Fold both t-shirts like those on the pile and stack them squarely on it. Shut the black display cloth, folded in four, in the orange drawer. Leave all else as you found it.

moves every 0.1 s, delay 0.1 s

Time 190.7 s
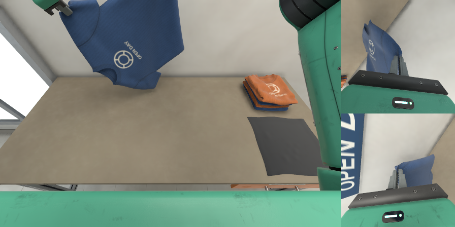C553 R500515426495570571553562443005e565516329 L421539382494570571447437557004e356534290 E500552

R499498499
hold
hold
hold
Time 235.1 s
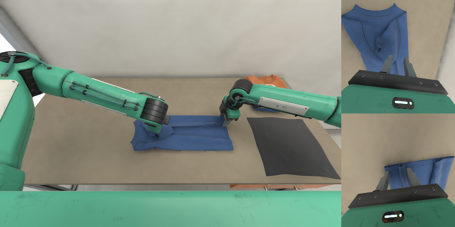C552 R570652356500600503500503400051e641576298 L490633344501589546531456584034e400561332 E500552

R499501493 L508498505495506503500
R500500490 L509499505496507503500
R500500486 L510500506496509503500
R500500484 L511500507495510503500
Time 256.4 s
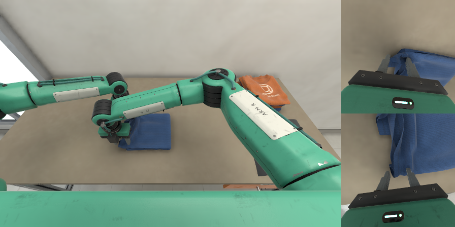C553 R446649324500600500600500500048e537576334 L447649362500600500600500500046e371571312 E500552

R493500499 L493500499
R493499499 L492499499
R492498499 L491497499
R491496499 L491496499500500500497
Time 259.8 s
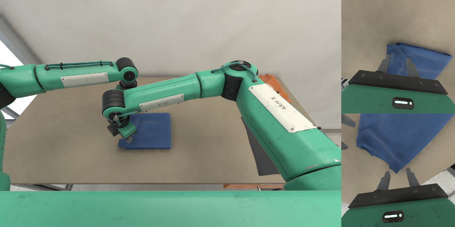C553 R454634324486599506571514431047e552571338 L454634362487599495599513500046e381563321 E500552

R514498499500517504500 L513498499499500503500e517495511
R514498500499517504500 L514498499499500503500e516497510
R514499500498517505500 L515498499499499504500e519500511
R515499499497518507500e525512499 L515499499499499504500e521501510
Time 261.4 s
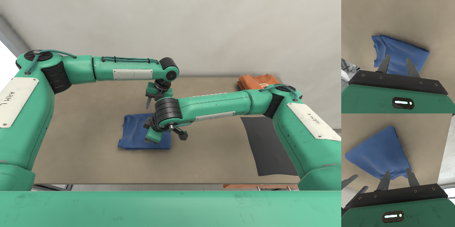C553 R479633325463592516475507403047e591588331 L479633362465593487593536501046e415562336 E500552

R514499500496517507500 L513499499499500504500e525495505
R512499500496518507500 L512498499499499504500e523493504
R511500500495517507500 L511499498499499504500e523495504
R511500499494515508500 L511499499500500504500e524493503
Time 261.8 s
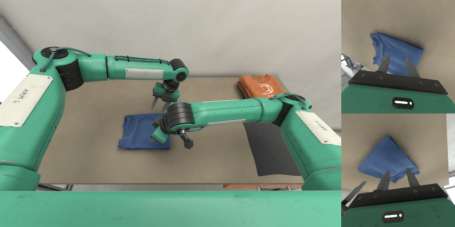C553 R486633325458588522448497415047e599594326 L486633362458590485591542500046e424561338 E500552

R510500499493514508500 L510500499500500504500e522493502
R510502499492515508500 L510501499500500504500e521494501
R509504499491514508500e517513484 L509503498499500504500e522497501
R509505499491514508500e518512482 L508505499499500504500e522499501
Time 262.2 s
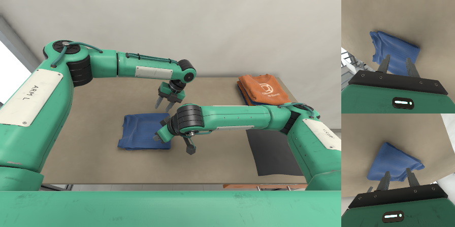C552 R490633325453585523432482429047e606600320 L490633361453587484588548500046e432557339 E500552

R508505500492514508500e517512481 L508505499500500504500
R508508499492514508500e516515481 L508507498500500504500
R508508500492514509500e516514480 L508508498500499504500
R507508500492514509500 L508508498500499504500
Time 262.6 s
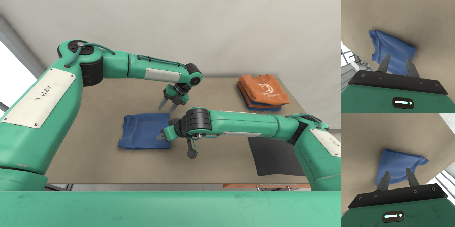C552 R494636325448582523422465448047e613606312 L494636361448583483585553500046e441558339 E500552

R506509500492515508500 L507509498500500504500
R506509500492515508500 L506509498500500504500
R506510500492514508500 L505510498499500504500
R506510500492513508500 L505510498499500504500
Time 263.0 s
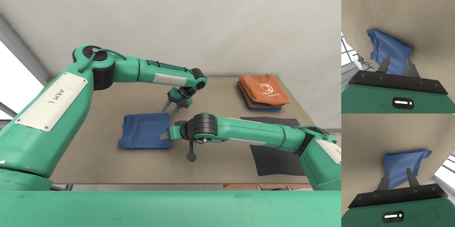C553 R496640326444579525419452467047e618612304 L497640361443581482582558500046e447561339 E500552

R504509500493512507500 L504509498500500503500
R503508500494511506500 L503508498500500503500
R502506500496508505500 L502506499500500502500
R501504500497506504500 L501504499500500502500
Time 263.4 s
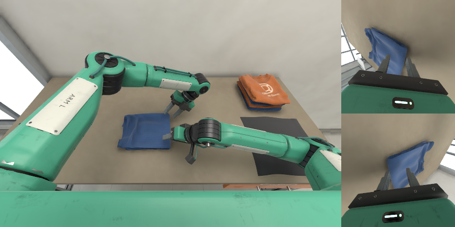C552 R499644326440575527421440490047e622617296 L499644360439577481578562500046e453565338 E500552

R500503500497505503500 L500503499
R500503499498504502500e501501497 L500502498500500501500
R500501499499502501500 L500501499
hold
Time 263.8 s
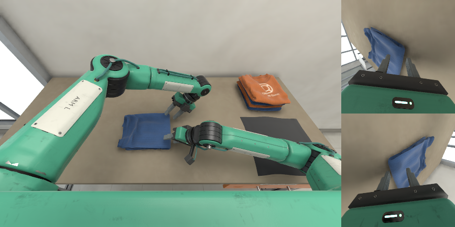C552 R500646326438573528423436498047e623619292 L500646360437575481577564500046e455567337 E500552

hold
R499500500
hold
hold
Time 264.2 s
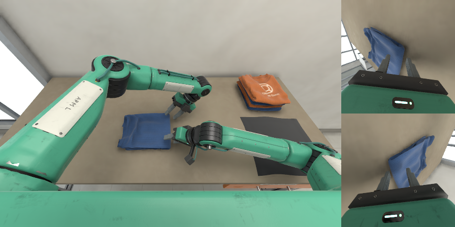C552 R500646326438573529424435500047e623619292 L500646360437575481577564500046e456567337 E500552

R498499499 L498499499
R497499499 L497499499
hold
hold
hold
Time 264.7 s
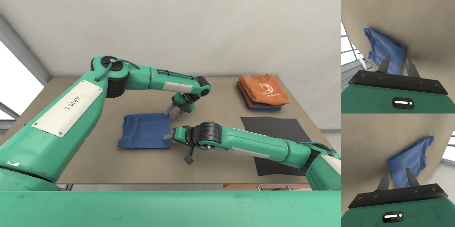C552 R499646327438573529424435500047e623619293 L499646360437575481577564500046e455567337 E500552

R498502498 L498501498
R497503498 L495503498
R496504499500501500500 L494505499
R495504499 L494505499
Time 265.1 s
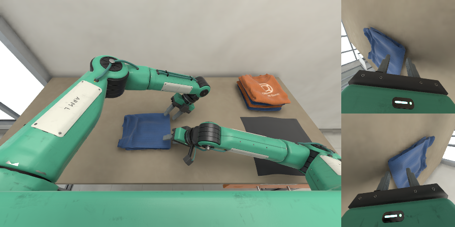C552 R499647326438573529424435500047e622620292 L498647360437575481577564500046e454568338 E500552

R495505499 L495504499e500501500
R496504499 L495503499
hold
hold
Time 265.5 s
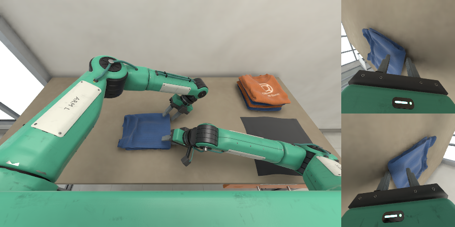C552 R497649326438573529424435500047e621622292 L497649360437575481577564500046e453568338 E500552

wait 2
R498500499 L498500499
R497501499 L497501499
R496501499500500499500 L496501499
R496500499 L496500499
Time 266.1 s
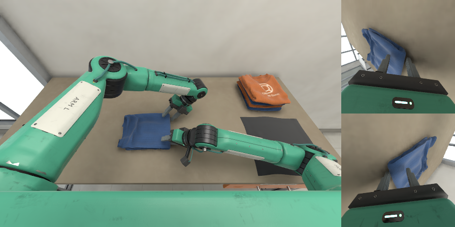C552 R497650326438573529424435500047e620622292 L496650360437575481577564500046e453568338 E500552

R496500499 L496500499
R497501499 L496500499
R497501499 L496501499
R497501499 L496501499
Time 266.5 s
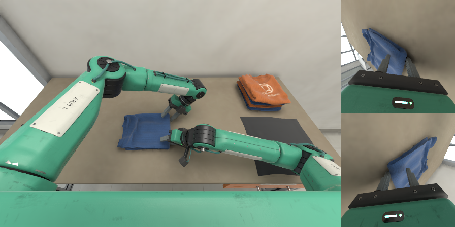C552 R496650326439574529423436500047e619623293 L495650360437575481577564500046e452568338 E500552

R497501499 L496501499
L496500499
hold
hold
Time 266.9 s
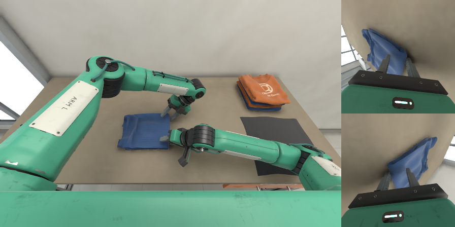C552 R495650326439574529423436500046e618623293 L494650360437576481577564500046e451568338 E500552

hold
R498500499500500501496 L498501499500499501496
R499501499500500501492 L499501499500499501492
R500501500 L499501499500500500500
R501500500500500500495 L501500499500500500494
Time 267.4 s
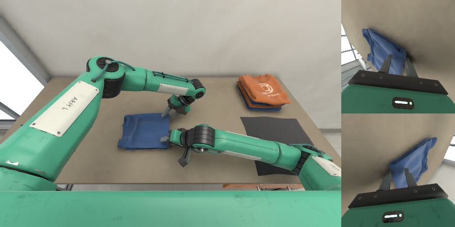C552 R495651326439573529423436500039e618623293 L494650360437575480577564500038e451569338 E500552

R501500499 L501500499
R501501499501500500495 L501501499501500500497
L501501499
R500501499500500500496 L501500499500500500495
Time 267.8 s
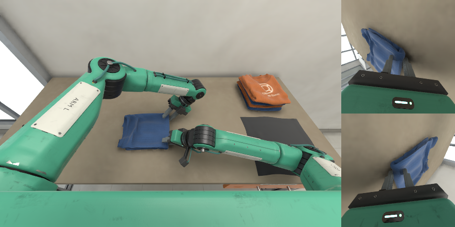C552 R496651326439573529423436500029e619623292 L495651360437575481577564501029e452569338 E500552

R501501499 L500500499
R501501499500500500496 L500501499500500500496
R500501499
R500501499500500500495 L501501499500500500496
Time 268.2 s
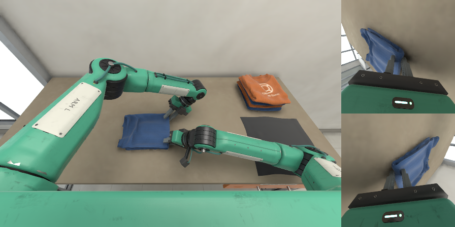C552 R497652326438573529423436500021e620623291 L496652360437575481576564501020e453570338 E500552

R501501499
R501501499500500499492 L501501499500500500492
R501501499500500499492 L501501499500500500492
R502501499500500500495 L502501499500500500495
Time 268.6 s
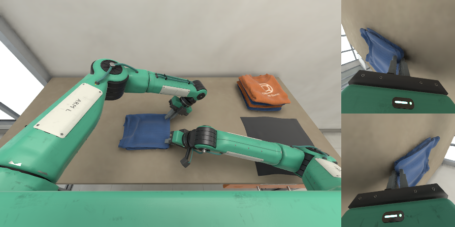C552 R497653326439573529423436500009e620623291 L496652360437575481576565500010e454570337 E500552

R501501499500500500495 L502500499500500499495
hold
L499500499
R500500500
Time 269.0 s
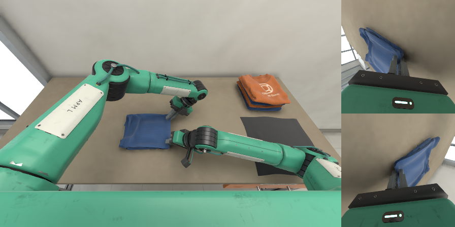C552 R498653326439573529423436500008e621623290 L497653360437575480577564500008e454571337 E500552

hold
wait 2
R499497499 L499497499
R499494499500500499500 L499494499500501499500
R498491499500500498500 L498491499
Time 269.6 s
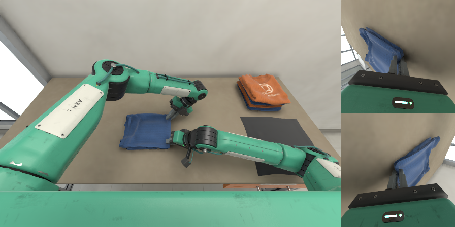C552 R498652326439573529423436500007e621623290 L497652360437575480577564500008e454571337 E500552

R497489499500500498500 L498489499501500498500
R497486499500500497500 L498486499501500497500
R496484498500500497500 L497483499500500497500
R495481498501500496500e491492517 L496480499500500497500
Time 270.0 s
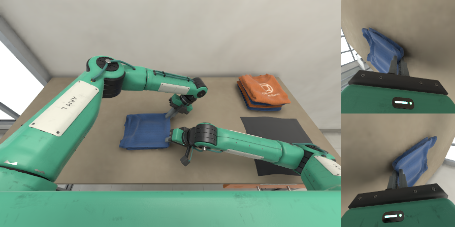C553 R497649326440575529422438500007e619622293 L497649360439577481578562500008e451568338 E500552

R495477499501500496500 L495478499500500496500
R494474499500500495500 L495474499500500495500e486477502
R492473499499500494500 L493473499500500495500
R491471499500500494500 L493471500500500494500e486470500
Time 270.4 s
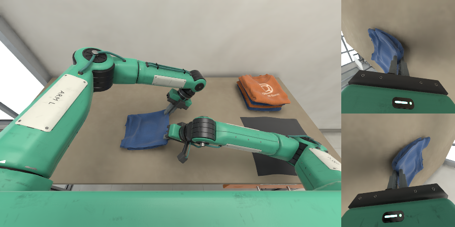C553 R496640326445578530418443500007e614619301 L495640360444580481582557500008e445561339 E500552

R491472499500500493500 L492472499500500493500e481473499
R489472499500500492500 L491471500500500492500e476477498
R486472500500500491500 L489472500500500492500
R483473500500500491500 L487473501500500492500
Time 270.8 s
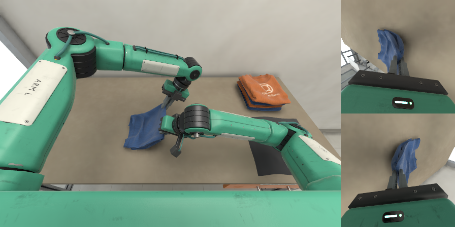C553 R492628326453583530413451501007e604613313 L492628360452586482587549500008e436549339 E500552

R483473501500500491500 L486473501500499491500
R483473501500500491500 L486473501499499491500
R484473502500500491500e465473524 L486473502499500491500
R487473502500499492500e472463523 L486473503500500492500
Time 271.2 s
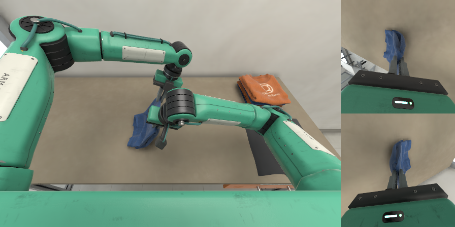C553 R486617327465589529407463501007e588605325 L487617361463591481593538500008e424543337 E500552

R491473502500499491500e480455522 L487473503500500492500e475488492
R495474503501499491500e486452519 L489474503500499492500e477490492
R498473504501497492500e491449516 L490473505501497491500e478491493
R501472507501495492500e498446512 L490473506501494492500
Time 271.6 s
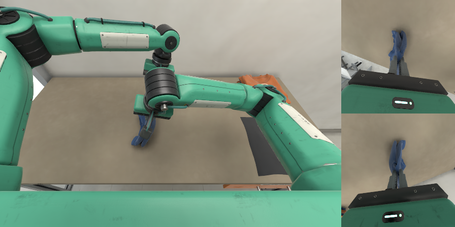C553 R481606329476592530403475499007e578588334 L482606363474595481596526500007e413538334 E500552

R502471510501493492500e503440509 L490471509501493492500
R502471513501492492500e503445505 L490471511501492492500
R502471515501492492500e500460502 L491472513501492492500e491498497
R502472515501492492500e498467500 L493472515501492492500e490495495
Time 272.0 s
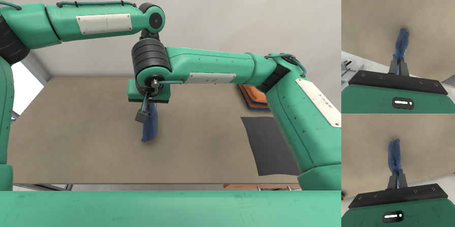C553 R482594333484594529401486490007e578563338 L477594367488597481598514510007e404535330 E500552

R502476516501492493500e500462498 L494476515501492492500
R503477516501492493500e501465497 L496477515501491493500
R504479515501491493500e500479498 L499480513501491494500
R505483514501489495500e503492499 L502482513502489495500
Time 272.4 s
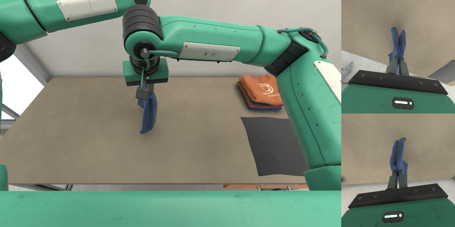C553 R482585340490595529402496480007e577548337 L475585373499598481598504520007e400533327 E500552

R508484515502487497500e509494498 L502483513502487496500
R512485515502487498500 L503486512502486498500
R515485515502486498500 L504486511502486498500
R518486516502486498500 L504486511502486498500
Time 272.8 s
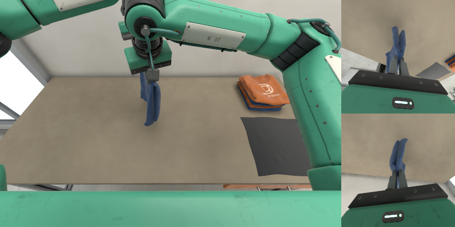C553 R486577347492595529408503462007e580545336 L475577379510598484592497538007e400531327 E500552

R521487517502486498500 L504487510502487497500
R522488518502487498500 L505488509502487497500
R523488519502487497500 L505488508502486498500
R523489520502486497500 L506489507502486498500
